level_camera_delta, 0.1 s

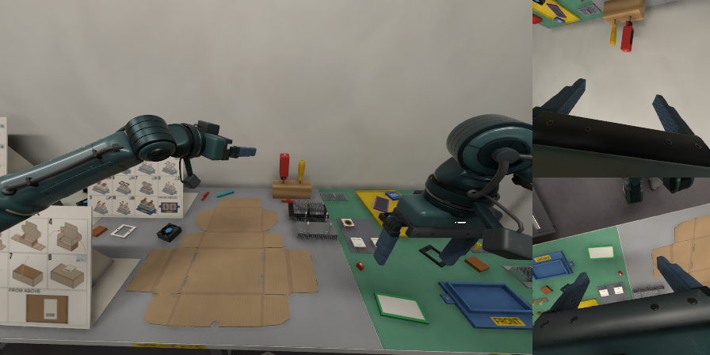R 264 281 202, 0 100 0, -100 0 1, 110. L -86 165 456, 51 34 79, -82 -8 56, 110. Base. Camera 545, 0 50 86, 100 0 0

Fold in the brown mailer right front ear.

R500500500 L464586488458481505500
